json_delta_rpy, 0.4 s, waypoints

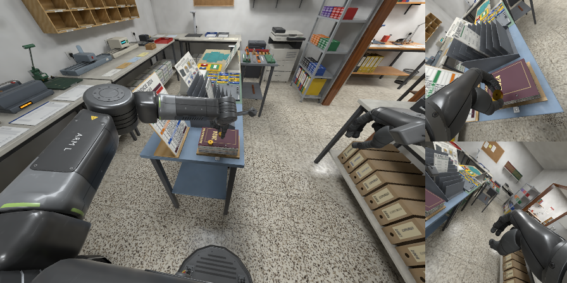R 389 -324 341, 34 -1 -94, 94 -2 34, 14, tips 15 32 124, 23 61 125, 6 62 126, -10 40 66, -22 39 59. L 571 37 151, 0 0 -100, -96 -27 0, 20, tips 15 -29 124, 24 -64 125, 6 -64 125, -10 -43 56, -22 -42 51. Base. Head 8 45. Camera 73 9 600, 70 10 -71, 14 -99 0

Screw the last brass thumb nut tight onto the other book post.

{"right": {"position": {"x": -0.1, "y": 0.3, "z": 0.2}, "thumb": {"thumb_x": 0.0, "thumb_y": -0.2, "thumb_z": 0.0}, "index": {"index_x": 0.0, "index_y": -0.1, "index_z": 0.0}, "middle": {"middle_x": 0.0, "middle_y": 0.4, "middle_z": -0.6}, "ring": {"ring_x": 0.0, "ring_y": 0.0, "ring_z": 0.1}, "little": {"little_x": 0.2, "little_y": 0.0, "little_z": 0.0}}, "left": {"position": {"x": 14.2, "y": -25.4, "z": -11.1}, "rotation": {"roll": -0.2, "pitch": -0.4, "yaw": 0.2}, "grip": 0.05, "thumb": {"thumb_x": 0.6, "thumb_y": -10.1, "thumb_z": -1.9}, "index": {"index_x": -1.0, "index_y": 4.1, "index_z": -1.1}, "middle": {"middle_x": 0.2, "middle_y": 6.3, "middle_z": -2.1}, "ring": {"ring_x": -0.1, "ring_y": -0.2, "ring_z": -0.1}, "little": {"little_x": 0.3, "little_y": 0.0, "little_z": 0.0}}, "base": {"forward": 0.0, "left": 0.1, "turn_left": 0.0}}
